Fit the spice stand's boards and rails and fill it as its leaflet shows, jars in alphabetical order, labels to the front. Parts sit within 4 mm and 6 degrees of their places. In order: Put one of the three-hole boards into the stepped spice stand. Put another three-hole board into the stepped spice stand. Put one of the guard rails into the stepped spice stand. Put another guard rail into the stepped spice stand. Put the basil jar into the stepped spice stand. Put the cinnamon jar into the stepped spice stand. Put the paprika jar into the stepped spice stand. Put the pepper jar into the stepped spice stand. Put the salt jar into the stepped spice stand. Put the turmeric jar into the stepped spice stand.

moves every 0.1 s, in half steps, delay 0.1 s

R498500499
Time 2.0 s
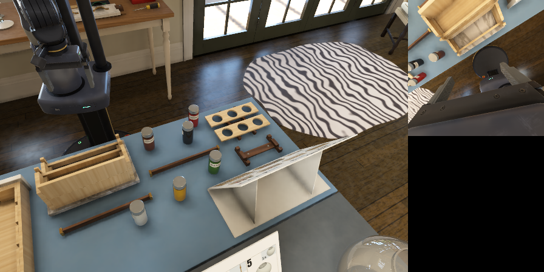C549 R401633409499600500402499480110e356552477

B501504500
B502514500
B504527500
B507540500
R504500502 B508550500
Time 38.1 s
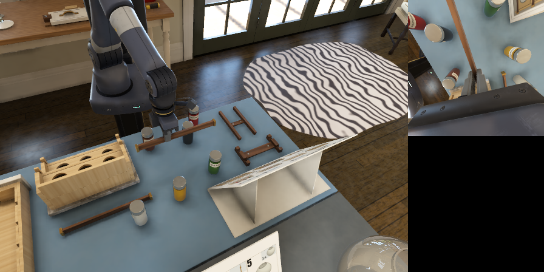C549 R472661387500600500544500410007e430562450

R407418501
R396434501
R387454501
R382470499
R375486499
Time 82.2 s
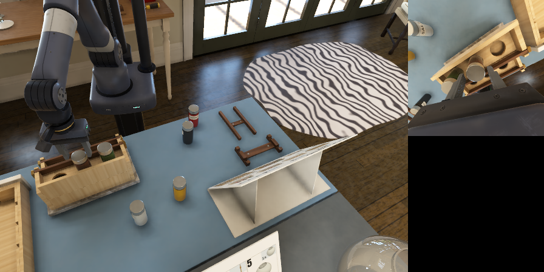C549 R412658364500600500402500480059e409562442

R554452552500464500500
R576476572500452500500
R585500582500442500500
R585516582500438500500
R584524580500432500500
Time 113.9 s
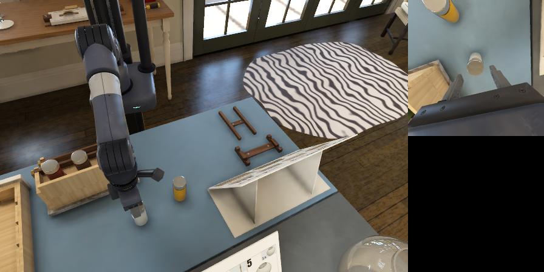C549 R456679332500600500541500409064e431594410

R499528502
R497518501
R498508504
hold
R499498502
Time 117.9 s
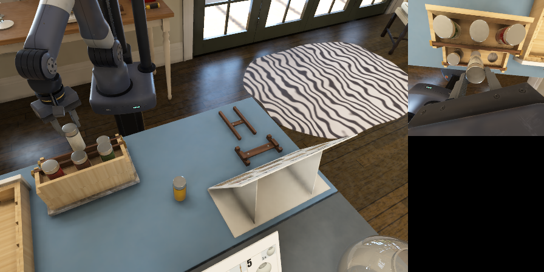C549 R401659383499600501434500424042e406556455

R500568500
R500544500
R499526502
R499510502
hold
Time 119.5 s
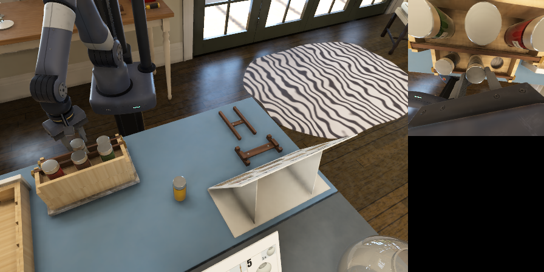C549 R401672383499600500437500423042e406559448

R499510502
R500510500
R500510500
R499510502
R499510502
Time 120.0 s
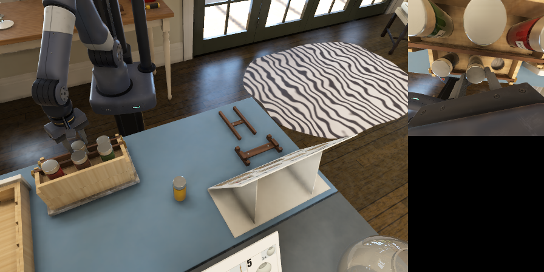C549 R401675383499600501437500423042e405560446

R499508502
R499508502
R500510500
R500510500
R499510502
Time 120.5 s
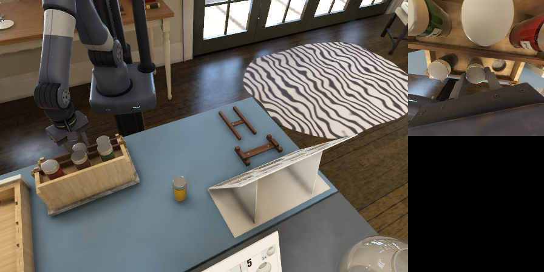C549 R401678383499600501437500423042e405561444

R499498502
hold
hold
hold
hold
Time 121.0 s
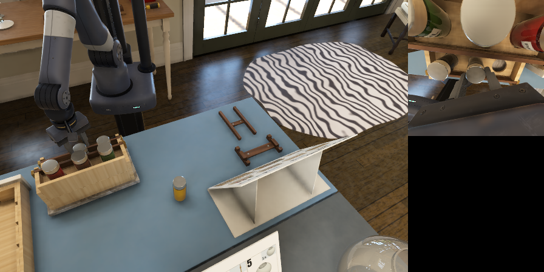C549 R401678383499600501437500423042e405561444

hold
R499500502500500500511
hold
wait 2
R500496500
R500484500
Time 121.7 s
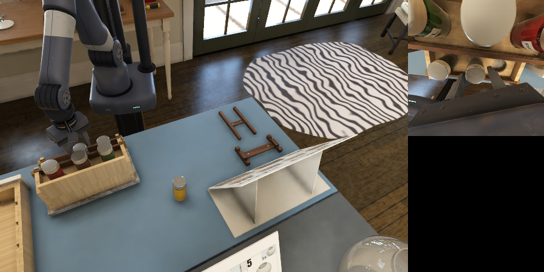C549 R401678383499600501437500423053e405561444

R499468502500500500511
R502442501500502500500
R512420496500504500500
R538408492500508500500
R563410485500512500500
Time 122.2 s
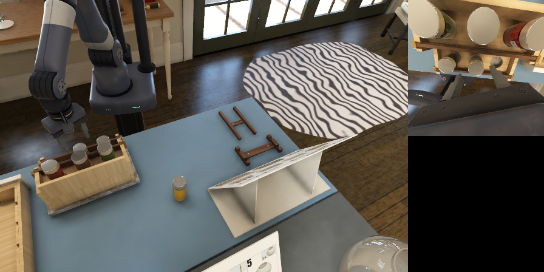C549 R403664382499600500435500424064e407557454

R587432477501512498500
R604462473501514498500
R612488470501516498500
R616502470501516498500
R616514470500516500500
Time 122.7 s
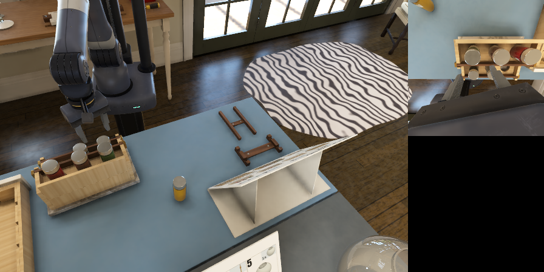C549 R433651374499600501424500435064e416559450

R614524469498516499500
R614532469499516497500
R614536471499516497500
R610538469499514497500
R607540470499512497500
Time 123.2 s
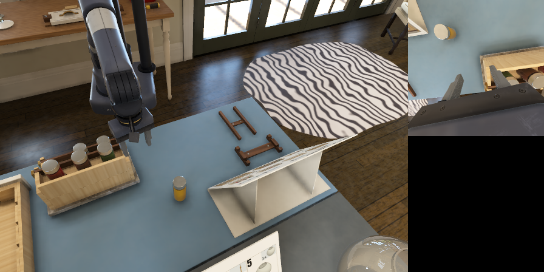C549 R462658366499600500416499446064e431568436

R594540476501510498500
R577540480501508498500
R554540485499506497500
R530534491498504499500
R512522496
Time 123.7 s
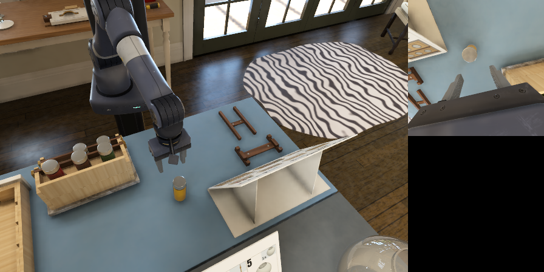C549 R483670360500600500412500453064e442580427

R502514501
R497506501
hold
hold
R498500499500502500500
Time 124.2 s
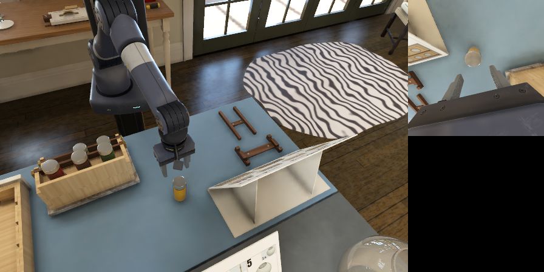C549 R484673360500600500412500453064e443581427

R504504491501504498500
R510512480501508498500
R512530477498512499500
R508546481498512499500
R504542491
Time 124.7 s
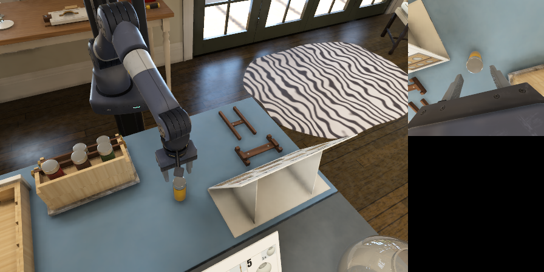C549 R486678355500600500409500459064e446587422

R499528497500502500500
R497512501
R497502501
hold
R499498502500500500460
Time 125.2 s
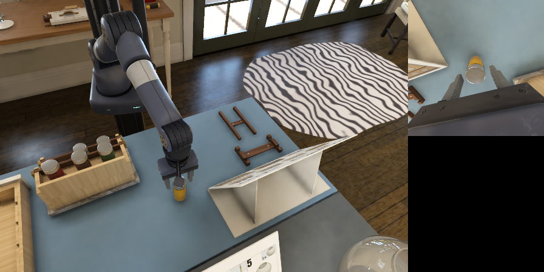C549 R487684354500600500408500461064e446589421

R499498502500500500460
R497498501500500500460
R497498501500500500460
R497498503498500499460
R497498503498500499490
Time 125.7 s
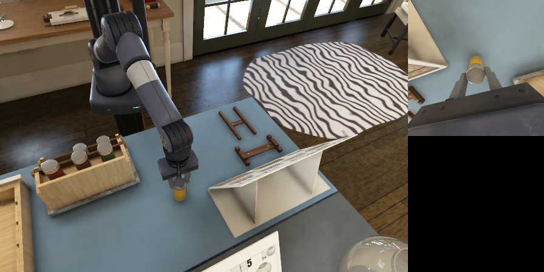C549 R487684354500600500408500461042e447589421

R497498501500500500490
R497498501500500500490
hold
hold
hold
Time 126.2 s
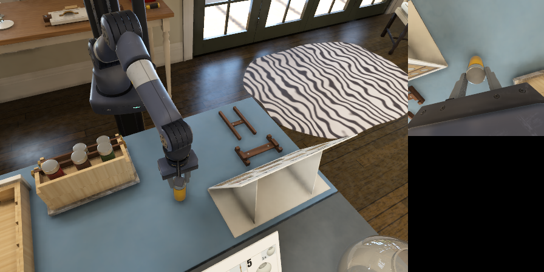C549 R487684354500600500408500461042e446589421

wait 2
R497486501
R497470501
R495442502500496500500
R490418504500494500500
R478398506500490500500
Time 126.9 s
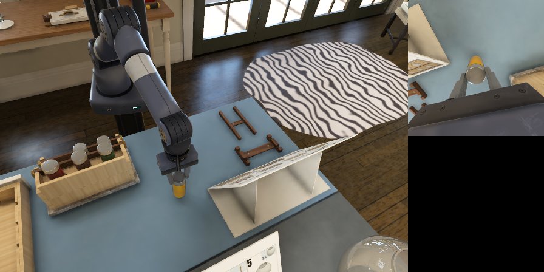C549 R486672355500600500409500459042e444584424

R465390507500486500500
R446390510500484500500
R432402513500482500500
R416414515500482500500
R406426518500482500500
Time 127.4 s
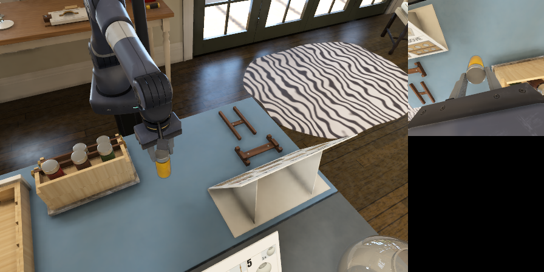C549 R471645357500600500416500445042e433571433

R397436520500480500500
R390448522500478500500
R387460523500478500500
R383468521499478502500
R381476522499478502500
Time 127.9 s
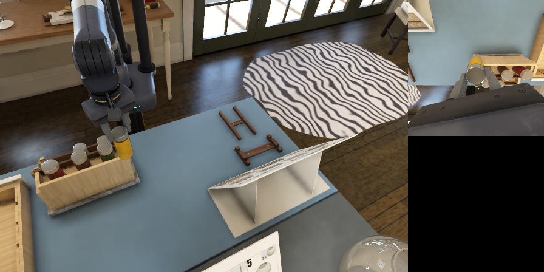C549 R441632363501600500429500429042e418561445

R381482522499478502500
R381486521499480502500
R381492521500480500500
R381500522500480500500
R381510521499482502500
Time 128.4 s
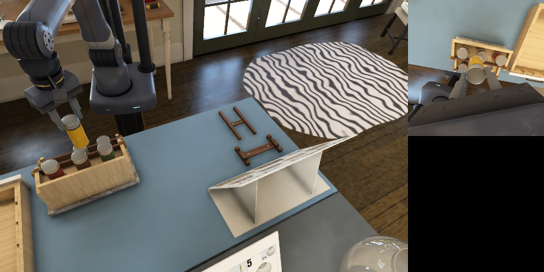C549 R408629369501600500445500417042e408557454

R386528520499484502500
R397550518501486503500
R423578514501488503500
R451602508499490502500
R477610504499494502500
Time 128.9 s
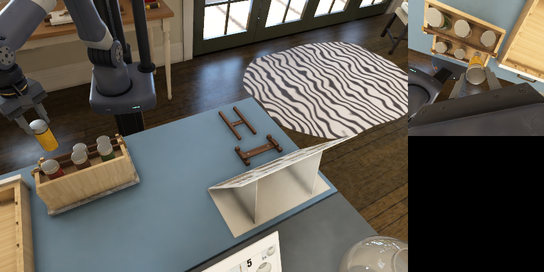C549 R384646374501600500456500410042e401558452

R493606501
R500592500
R502572501
R502546501
R502528501
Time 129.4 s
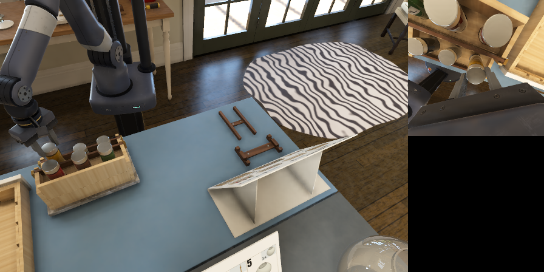C549 R384669374500600500457500410042e399562443

hold
R499502502
hold
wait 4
R502498501
hold
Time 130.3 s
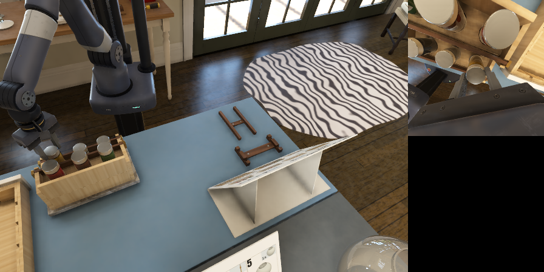C549 R384671374500600500457500410042e399563442

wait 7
R498500504
R498502506
R497504507501498498500
R498508506
R499510502500500500500
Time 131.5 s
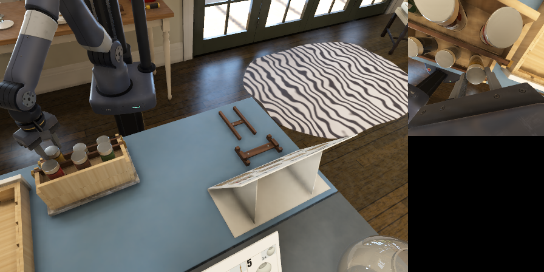C549 R383672375501600500458501409042e398563441

R500508500
R500508500
R499510502
R499510502
R499510502
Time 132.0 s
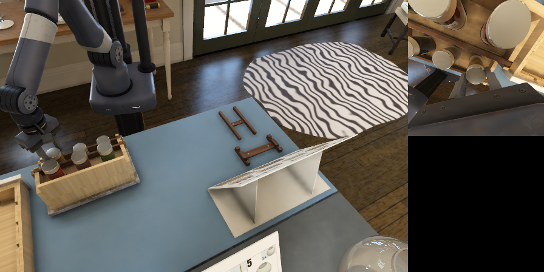C549 R383675375501600500457500410042e398564440

R499510502
R499508502
R499508502
R500510500
R500510500
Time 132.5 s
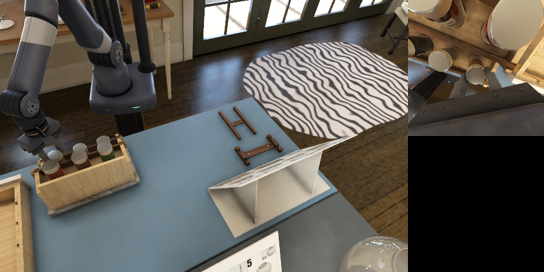C549 R383678375501600500457501410042e398565438

R499498502
hold
hold
hold
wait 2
R500500500500500500511
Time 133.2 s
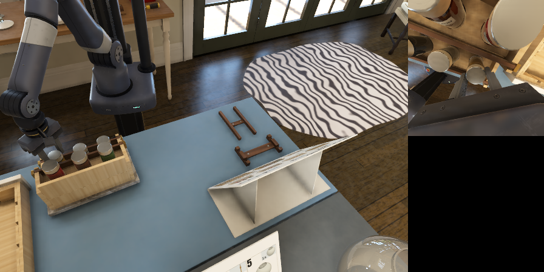C549 R383678375501600500457500410042e398564438

hold
hold
hold
R501496503
R501484503
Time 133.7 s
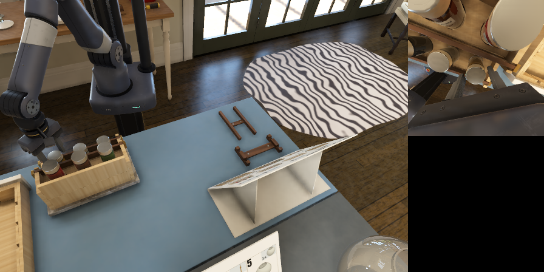C549 R383678375501600500457500410053e398564438

R500468504500500500517
R503444514
R506426528
R511424546
R514432555
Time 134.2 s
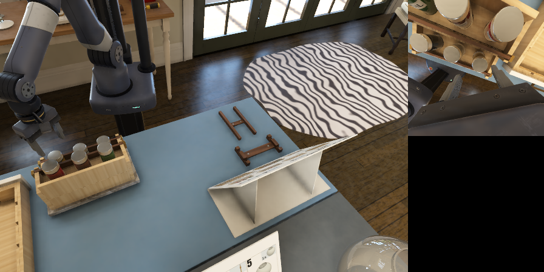C549 R385663380501600500457500410070e401558451

R512446550
R509464536
R506478522
R502488512
hold
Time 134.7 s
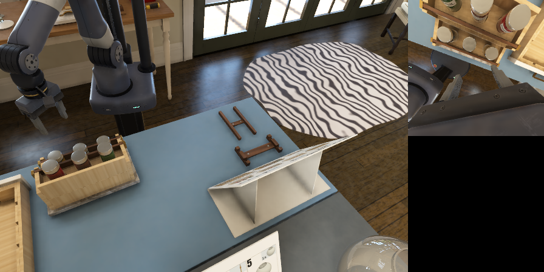C549 R387653389501600500457500410070e403555462

R499498502
hold
hold
hold
hold
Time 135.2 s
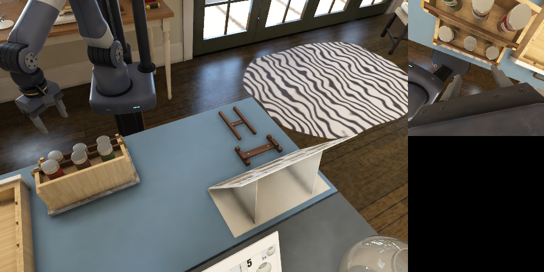C549 R387653389501600500457501410070e403555463

hold
hold
hold
hold
hold
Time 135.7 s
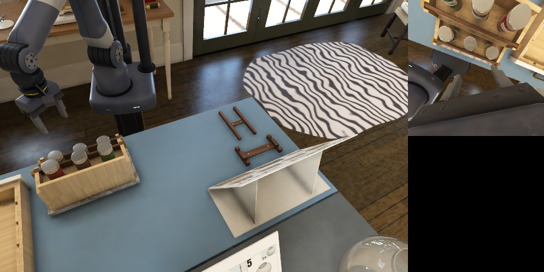C549 R387653389501600500457501410070e403555463

done
